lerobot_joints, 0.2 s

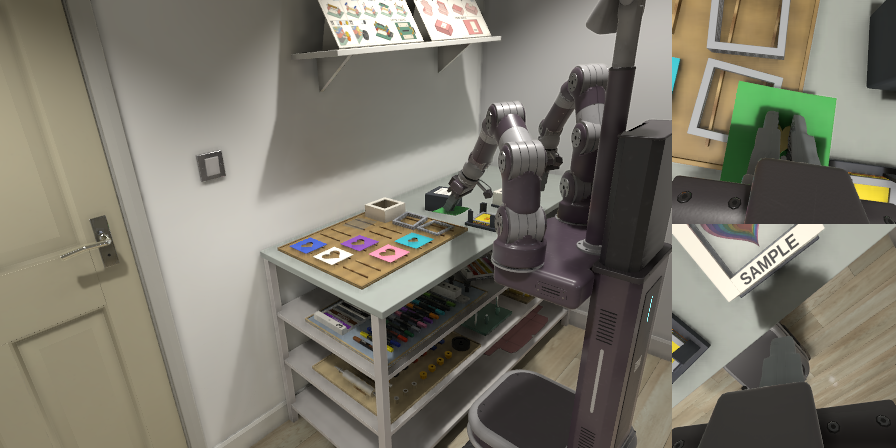R joints 43 -9 21 124 3 38 -16, 270 -373 914, 9 -5 -99, -48 -88 0, 0. L joints -43 7 42 84 -44 32 81, 456 -68 887, 52 3 -86, 5 -100 0, 12. Torso joints 579. Base. Camera -432 1190 1445, 72 -58 -37, -65 -75 -8
{"right_j1.pos": 42.5, "right_j2.pos": -8.6, "right_j3.pos": 20.5, "right_j4.pos": 124.1, "right_j5.pos": 2.7, "right_j6.pos": 38.3, "right_j7.pos": -15.8, "right_grip.pos": 0, "left_j1.pos": -43.0, "left_j2.pos": 7.1, "left_j3.pos": 41.6, "left_j4.pos": 84.4, "left_j5.pos": -44.4, "left_j6.pos": 32.1, "left_j7.pos": 81.0, "left_grip.pos": 13, "t1.pos": 578.8, "forward.pos": 0.0, "left.pos": 0.0, "turn_left.pos": 0.0}

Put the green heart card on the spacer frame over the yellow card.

{"right_j1.pos": 42.6, "right_j2.pos": -8.7, "right_j3.pos": 20.6, "right_j4.pos": 124.1, "right_j5.pos": 2.8, "right_j6.pos": 38.3, "right_j7.pos": -15.9, "right_grip.pos": 0, "left_j1.pos": -51.4, "left_j2.pos": 6.9, "left_j3.pos": 42.5, "left_j4.pos": 82.6, "left_j5.pos": -45.6, "left_j6.pos": 37.1, "left_j7.pos": 89.0, "left_grip.pos": 15, "t1.pos": 578.8, "forward.pos": -0.2, "left.pos": 0.0, "turn_left.pos": 0.0}
